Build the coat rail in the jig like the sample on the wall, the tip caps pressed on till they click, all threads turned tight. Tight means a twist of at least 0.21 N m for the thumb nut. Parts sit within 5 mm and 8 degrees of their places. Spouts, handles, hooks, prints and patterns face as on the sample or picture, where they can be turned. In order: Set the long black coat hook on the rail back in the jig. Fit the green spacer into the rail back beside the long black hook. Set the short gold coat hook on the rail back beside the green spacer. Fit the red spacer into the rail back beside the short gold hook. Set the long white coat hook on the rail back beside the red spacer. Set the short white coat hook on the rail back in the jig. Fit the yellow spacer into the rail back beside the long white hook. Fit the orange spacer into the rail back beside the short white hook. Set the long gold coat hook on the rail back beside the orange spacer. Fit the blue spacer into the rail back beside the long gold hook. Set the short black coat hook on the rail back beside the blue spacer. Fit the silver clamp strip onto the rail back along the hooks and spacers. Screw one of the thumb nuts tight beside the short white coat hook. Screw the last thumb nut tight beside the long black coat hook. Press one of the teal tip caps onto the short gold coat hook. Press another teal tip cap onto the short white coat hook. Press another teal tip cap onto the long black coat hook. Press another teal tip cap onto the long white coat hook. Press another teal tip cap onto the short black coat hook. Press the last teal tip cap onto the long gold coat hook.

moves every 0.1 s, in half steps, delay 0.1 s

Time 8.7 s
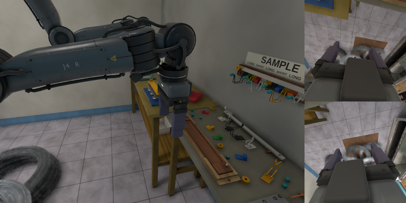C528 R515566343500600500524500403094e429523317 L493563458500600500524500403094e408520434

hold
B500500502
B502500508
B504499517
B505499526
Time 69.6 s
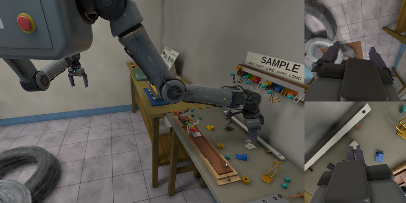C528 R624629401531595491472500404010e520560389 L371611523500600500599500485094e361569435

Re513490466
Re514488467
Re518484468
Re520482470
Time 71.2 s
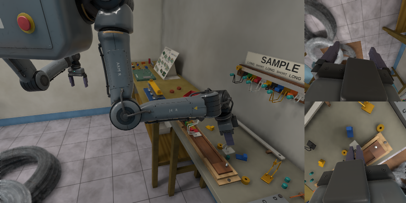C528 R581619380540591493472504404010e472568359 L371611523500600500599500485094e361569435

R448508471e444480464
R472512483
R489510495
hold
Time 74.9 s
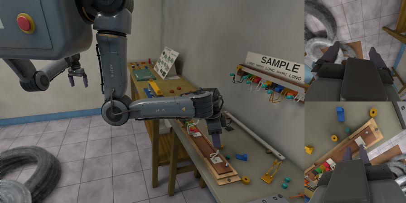C528 R572618385527596493487497401027e477573379 L371611523500600500599500485094e361569435

R529510603492456519500
R531510604495456517500
R533510604497456518500
R535514603498456518500e585478551
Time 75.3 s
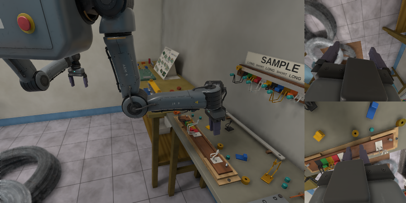C528 R578620408516599496520493402027e493571392 L371611523500600500599500485094e361569435

R538516602501458517500e591470539
R538520600502462515500e591464524
R532532585503468511500
R523544562503476509500
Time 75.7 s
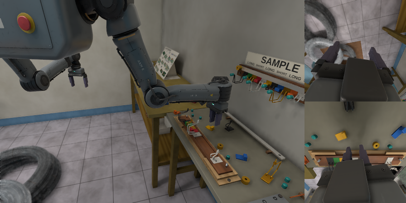C528 R587624430504600499550497413027e513564397 L371611523500600500599500485094e361569435

R512546535502484507500
R505536516
R501522504
R498510499
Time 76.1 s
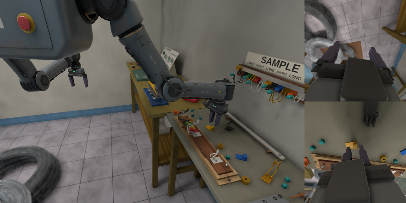C528 R589633437500600499558500419027e520560396 L371611523500600500599500485094e361569435

hold
hold
hold
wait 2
R502514501
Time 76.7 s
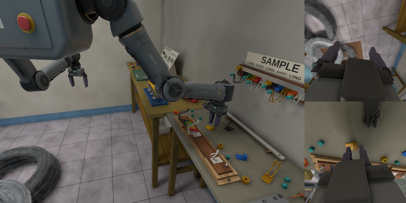C528 R589634437500600500558500419027e519560395 L371611523500600500599500485094e361569435

R502526501
R500528500
R500524500501500498474
R500514500
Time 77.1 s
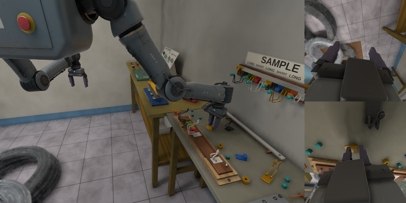C528 R589639437500600500558500419027e521559394 L371611523500600500599500485094e361569435

hold
R500500500
hold
hold
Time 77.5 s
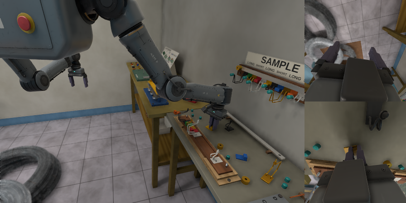C528 R589640437501600500558500419013e521559394 L371611523500600500599500485094e361569435

R500498500
R500492500
R499486497502502501500
R494484492502514501500
R489484482504530501500
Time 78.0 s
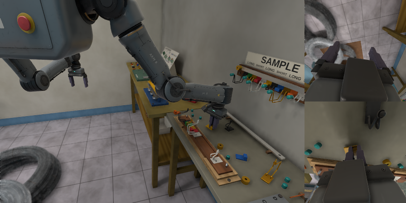C528 R589637436501600501554500416013e519561394 L371611523500600500599500485094e361569435

R481484467506548502500
R474480454508564502500
R470478449510576503500
R467478446509582505500
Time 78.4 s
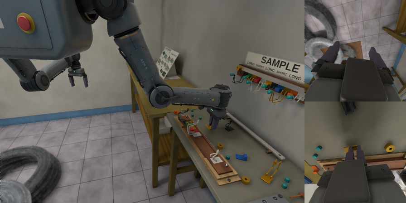C528 R584633427501600507511507401013e505568395 L371611523500600500599500485094e361569435

R464480447508584507500
R461484450506584506500
R457490457503586503500
R453494462501586503500
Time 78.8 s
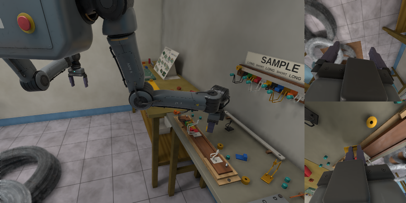C528 R575629416503599511448511415013e487572400 L371611523500600500599500485094e361569435

R449500469498584499500
R448506478496580499500
R453510483497566497500
R462510488499552496500
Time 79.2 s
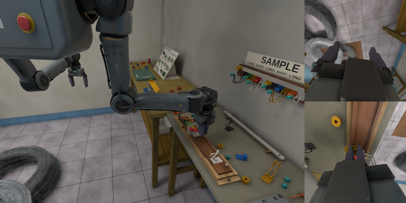C528 R564630411510599506410511459013e471573393 L371611523500600500599500485094e361569435

R475512492499536497500
R487512496499520497500
R496506499501508498500
hold
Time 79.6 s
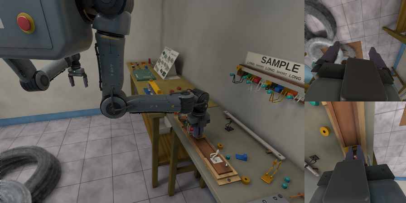C528 R560632409512599503404513476013e466573387 L371611523500600500599500485094e361569435

hold
hold
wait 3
R501504498499500502500
R500506494
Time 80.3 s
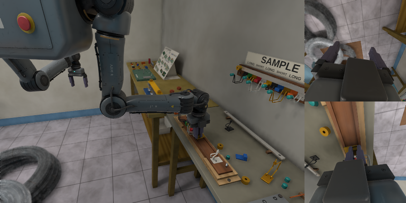C528 R560632410512599504404513476013e466573388 L371611523500600500599500485094e361569435

R502508494
R501510498500502500500
R498508499
R494504498499500502500
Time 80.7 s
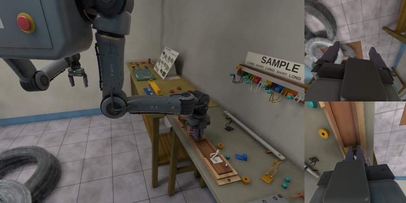C528 R560634409512599503403512477013e466573387 L371611523500600500599500485094e361569435

R496502501499500510500
R499504504497500518500
R500504506497500518500
R501502504496500511500
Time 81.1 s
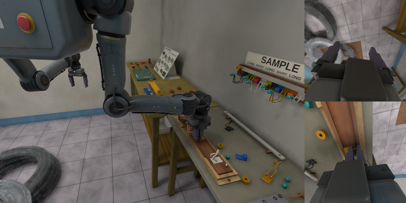C528 R560635409503600502403503477013e471573391 L371611523500600500599500485094e361569435

hold
hold
hold
R498502499500500500513
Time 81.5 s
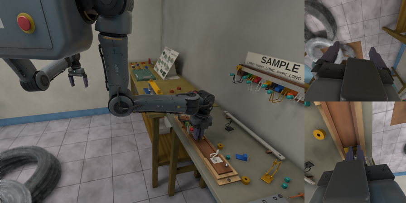C528 R560635410500600501403500477013e472573391 L371611523500600500599500485094e361569435

hold
hold
hold
hold
hold
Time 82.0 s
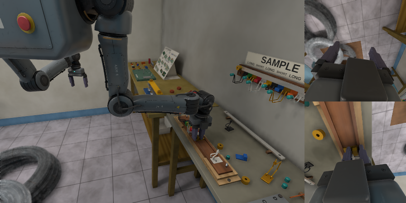C528 R559635409500600501403500477026e472573391 L371611523500600500599500485094e361569435

R502492501
R502480501
R500456500e499500523
R500428500
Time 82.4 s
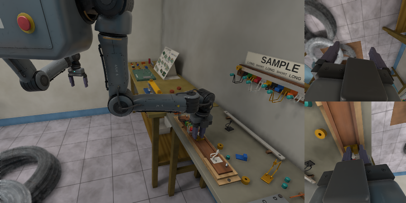C528 R560630409500600501403500477026e472573393 L371611523500600500599500485094e361569435

R499408502501502496500
R498398506500504494500
R495410511500508487500
R493438515502512482500
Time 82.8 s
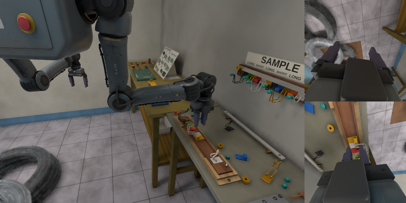C528 R559609411506600501402506480026e469573399 L371611523500600500599500485094e361569435

R488470526502514480500
R484494543501514477500
R480508571501510484500
R474512599498504493500
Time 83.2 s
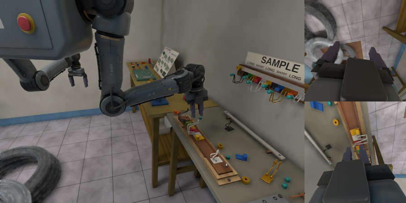C528 R556606420521598500403521489026e465573386 L371611523500600500599500485094e361569435

R470510618496498501500e553502477
R468510622494494506500e559504520
R470508625495492511500
R470508623494490513500
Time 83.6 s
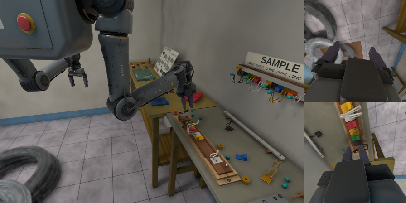C528 R549608447518598496403517485026e478574388 L371611523500600500599500485094e361569435

R471514619493488515500
R472526617493490515500
R474544609493490515500
R478566592494492513500
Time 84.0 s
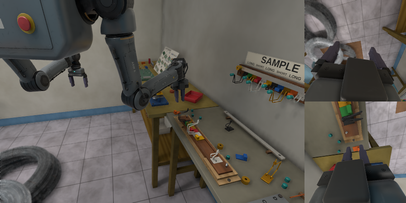C528 R543614472507599491403505477026e488571404 L371611523500600500599500485094e361569435

R484578564497494510500
R491578535
R496566513501498503500
R500546500
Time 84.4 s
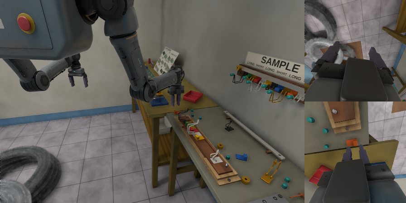C528 R541630482503599489403500474026e494569411 L371611523500600500599500485094e361569435

R501524498
hold
hold
hold
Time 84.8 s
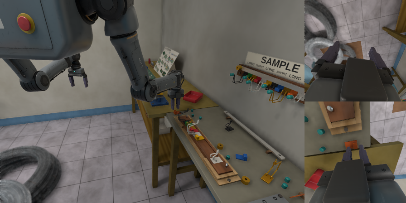C528 R541633482503599490404500474026e494569410 L371611523500600500599500485094e361569435

hold
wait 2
R500514500
R501528498
R501530496
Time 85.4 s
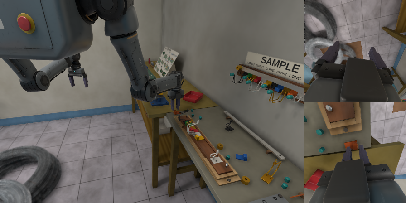C528 R541637482503599490403500474026e494569410 L371611523500600500599500485094e361569435

R501524496500500500474
R503514499
hold
R499500502
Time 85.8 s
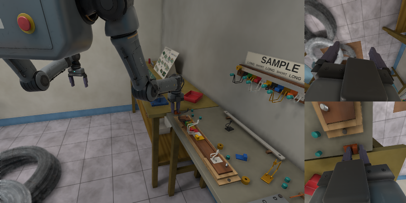C528 R541640481503599490403500474022e495568410 L371611523500600500599500485094e361569435

hold
hold
R500498500
R500486500
R499468496
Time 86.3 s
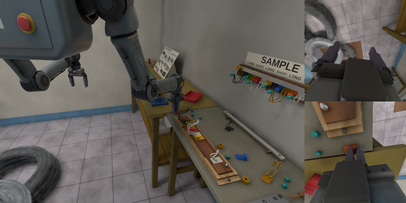C528 R541639481503599490403500474013e495569410 L371611523500600500599500485094e361569435

R496442478501498498500
R492422458499498497500
R485420428497500495500
R480426402498500493500
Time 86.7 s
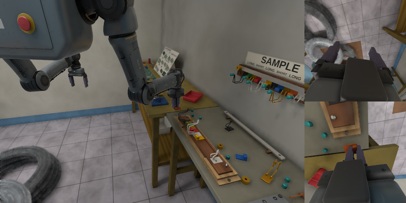C528 R540625475505599490404502473013e488572402 L371611523500600500599500485094e361569435

R479440385498500493500e439514420
R484452378496500492500e436506422
R495464375495500494500e440500423
R509474371497500495500e440494429
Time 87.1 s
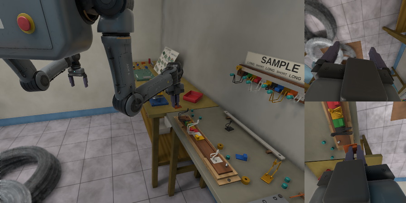C528 R536613450510599489404507473013e474573384 L371611523500600500599500485094e361569435

R528486370499500496500e441492446
R541496375501502496500e447492467
R552506380501502496500e459494489
R561514385501502496500
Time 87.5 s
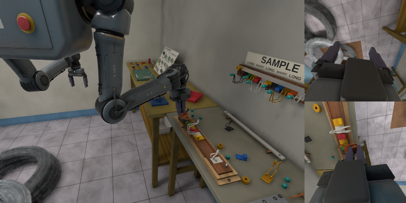C528 R543610421513599490404510473013e462572377 L371611523500600500599500485094e361569435

R568522389503502499500
R571530392503502499500
R569542398503502499500
R563552406
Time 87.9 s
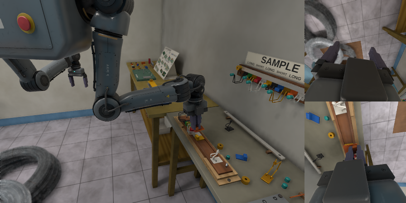C528 R557616397514599492404511475013e464573384 L371611523500600500599500485094e361569435

R547560429501502498500
R533564456
R517552478
R506534494
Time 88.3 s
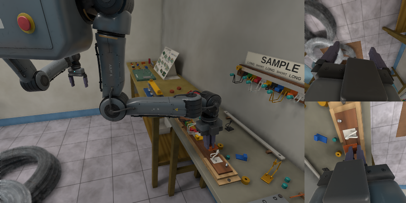C528 R566629383514599492404512476013e469573381 L371611523500600500599500485094e361569435

R502516501502500501500
hold
hold
hold
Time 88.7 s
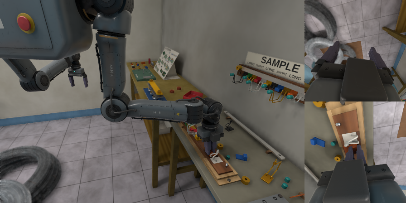C528 R567632383514599493404512476013e469573381 L371611523500600500599500485094e361569435

hold
hold
R500500500
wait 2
R498504499
R499506497
R499508497
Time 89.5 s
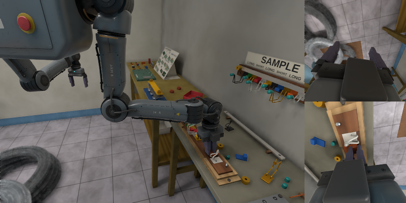C528 R566632383514599493404512476013e469573381 L371611523500600500599500485094e361569435

R500510500
R498508499
R496502499502500501500
R498502499500500508500
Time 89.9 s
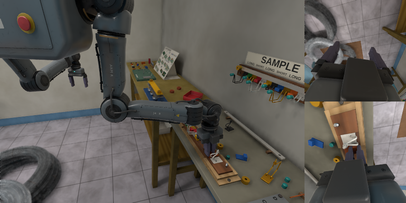C528 R566634382514599493404512476013e469573381 L371611523500600500599500485094e361569435

R500504500497500518500
R500504500495500517500
R503502499496500511500
hold
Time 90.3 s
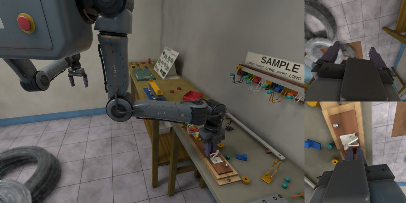C528 R566635382503600491403501476013e476573382 L371611523500600500599500485094e361569435

R500500500
hold
hold
R500500500500500500513
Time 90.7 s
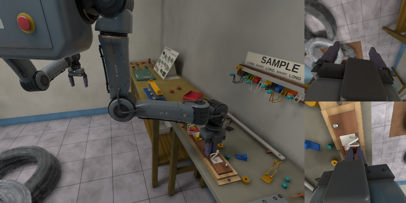C528 R566635382502600491403500476013e476573382 L371611523500600500599500485094e361569435

hold
hold
hold
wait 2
R500498500
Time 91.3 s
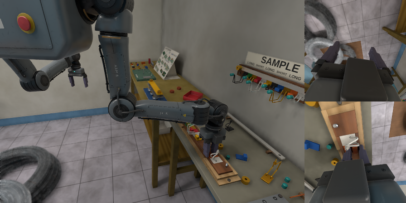C528 R566635382502600491403500476026e476573382 L371611523500600500599500485094e361569435

R499486502
R501468503
R508444502500496500500
R516426501500490500500
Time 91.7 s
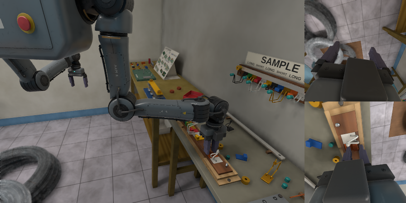C528 R567628382502600491403500475026e476573384 L371611523500600500599500485094e361569435

R541428490500480500500
R565444478500470500500
R588468467501460498500
R600488460499452497500
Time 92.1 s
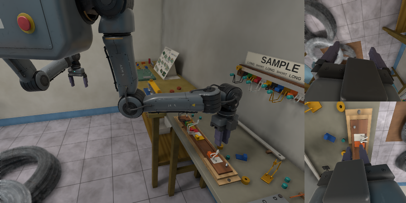C528 R580616378505600492411501454026e489572388 L371611523500600500599500485094e361569435

R604498455498450499500
R603498450501450503500
R600496447503452505500
R592496445504454508500e613436453
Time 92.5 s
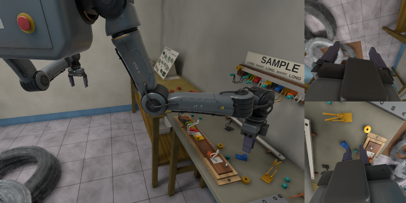C528 R603615368506600495435500424026e512564381 L371611523500600500599500485094e361569435

R578496451506460508500e601428450
R562496461506468506500
R539504475503478505500
R519510485501488503500
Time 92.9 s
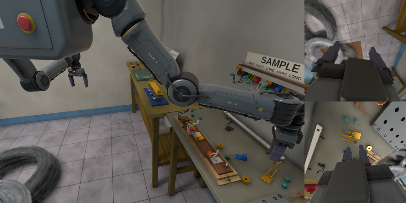C528 R617615359501600499456500410026e531549372 L371611523500600500599500485094e361569435

R506508494
R501502498500498500500
hold
hold
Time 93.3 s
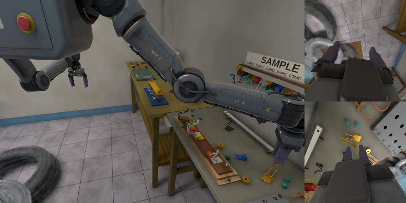C528 R618616358500600500458500409026e532547371 L371611523500600500599500485094e361569435

hold
Re493510510
Re490516518
Re490516518
Re493512517
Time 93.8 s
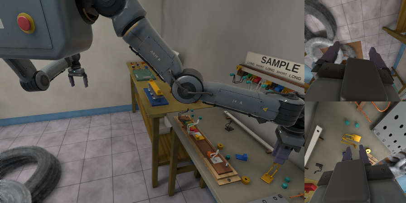C528 R618616358500600500458500409026e530550374 L371611523500600500599500485094e361569435

Re495508517
hold
Re498506512
R501500498
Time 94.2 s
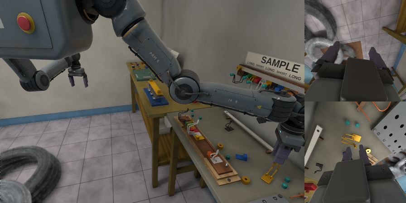C528 R618616358500600500458500409026e529551377 L371611523500600500599500485094e361569435

hold
hold
hold
hold
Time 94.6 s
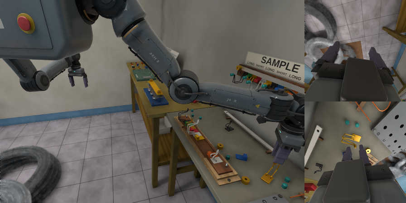C528 R618616358500600500458500409026e529552377 L371611523500600500599500485094e361569435

hold
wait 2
R500514500
R500526500
R500530500
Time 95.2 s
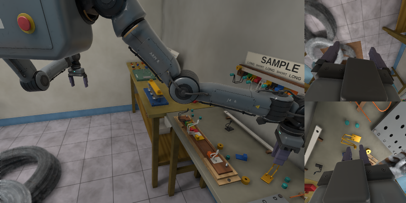C528 R618619358500600500458500409026e530551377 L371611523500600500599500485094e361569435

R502524501500502500474
R500514500
hold
hold
